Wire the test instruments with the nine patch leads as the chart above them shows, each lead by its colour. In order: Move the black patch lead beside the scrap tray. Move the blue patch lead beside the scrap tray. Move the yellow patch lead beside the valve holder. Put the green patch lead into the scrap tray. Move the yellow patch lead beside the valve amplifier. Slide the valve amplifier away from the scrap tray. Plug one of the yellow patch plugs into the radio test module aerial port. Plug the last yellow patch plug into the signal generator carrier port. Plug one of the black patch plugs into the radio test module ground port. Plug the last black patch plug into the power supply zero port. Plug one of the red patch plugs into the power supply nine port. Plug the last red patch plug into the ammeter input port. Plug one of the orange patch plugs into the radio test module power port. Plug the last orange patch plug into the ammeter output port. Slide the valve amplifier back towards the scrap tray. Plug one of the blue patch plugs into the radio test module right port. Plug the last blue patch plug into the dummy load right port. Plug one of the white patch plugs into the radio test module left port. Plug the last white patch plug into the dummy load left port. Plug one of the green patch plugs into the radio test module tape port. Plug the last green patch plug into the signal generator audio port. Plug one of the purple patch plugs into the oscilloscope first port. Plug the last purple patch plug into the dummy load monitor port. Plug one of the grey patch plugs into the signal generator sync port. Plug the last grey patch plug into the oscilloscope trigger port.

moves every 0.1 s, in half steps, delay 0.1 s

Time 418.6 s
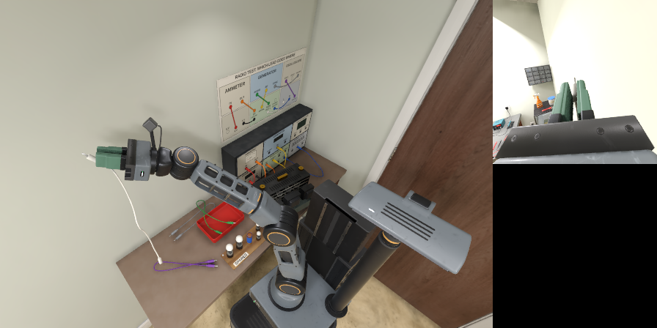C543 R415594358411465472472496596010e529657353

hold
hold
hold
hold
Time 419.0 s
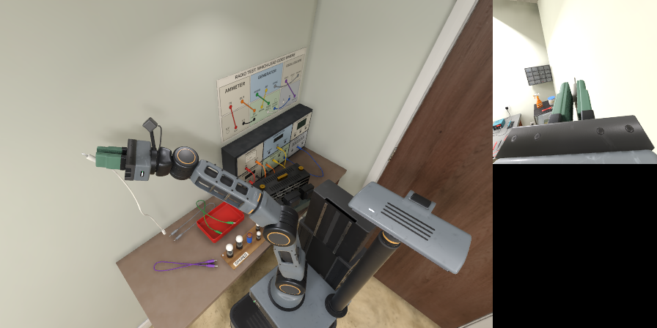C543 R415594358411465472472496596010e529657353

hold
hold
hold
hold
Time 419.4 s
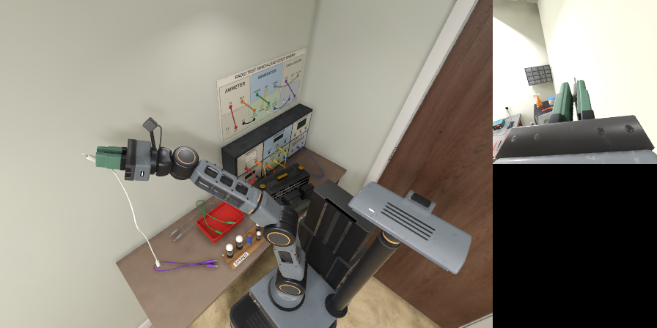C543 R415594358411465472472496596010e529657353

hold
hold
hold
hold
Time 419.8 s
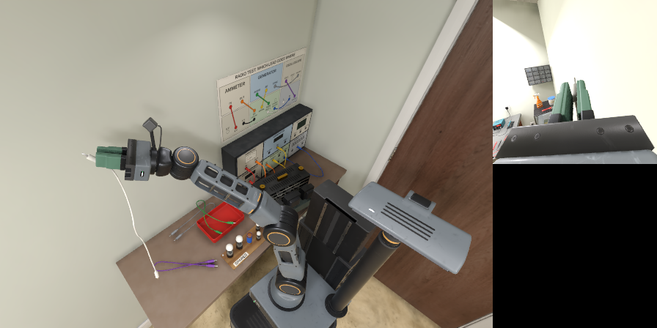C543 R415594358411465472472496596010e529657353

hold
hold
hold
hold
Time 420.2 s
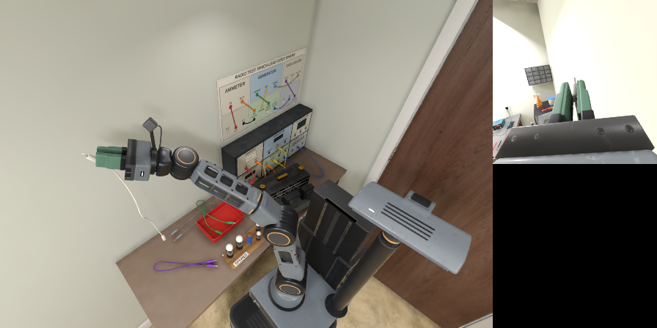C543 R415594358411465472472496596010e529657353

hold
hold
hold
hold
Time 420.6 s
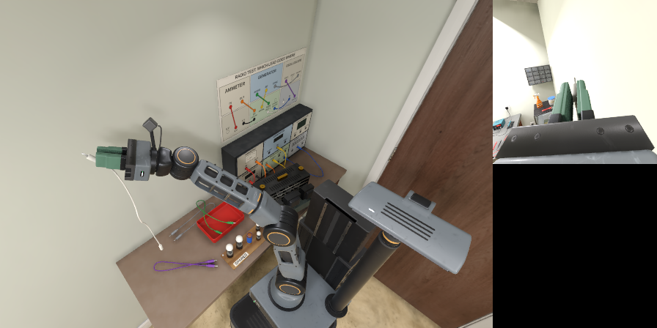C543 R415594358411465472472496596010e529657353

hold
hold
hold
hold
